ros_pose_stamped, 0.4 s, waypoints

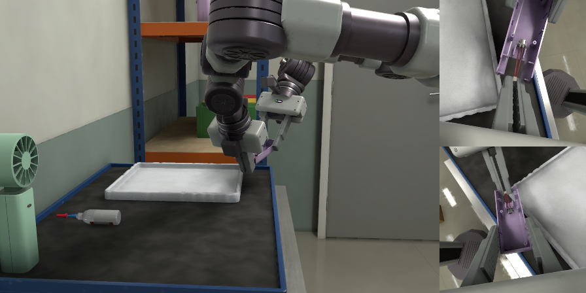R 538 183 101, -17 65 -74, 94 33 7, 40. L 510 260 61, 25 -52 -82, -93 -36 -6, 4. Camera -181 924 308, 75 -63 -20, -64 -76 0
right_pose: {position: {x: 0.5380, y: 0.1833, z: 0.1010}, orientation: {x: -0.529, y: -0.767, z: -0.237, w: 0.274}}
right_gripper: {position: 0.0405}
left_pose: {position: {x: 0.5095, y: 0.2604, z: 0.0605}, orientation: {x: 0.782, y: -0.545, z: 0.265, w: 0.148}}
left_gripper: {position: 0.0039}

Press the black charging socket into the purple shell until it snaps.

right_pose: {position: {x: 0.5381, y: 0.1834, z: 0.1010}, orientation: {x: -0.529, y: -0.767, z: -0.237, w: 0.274}}
right_gripper: {position: 0.0015}
left_pose: {position: {x: 0.5090, y: 0.2608, z: 0.0631}, orientation: {x: 0.770, y: -0.536, z: 0.303, w: 0.168}}
left_gripper: {position: 0.0002}
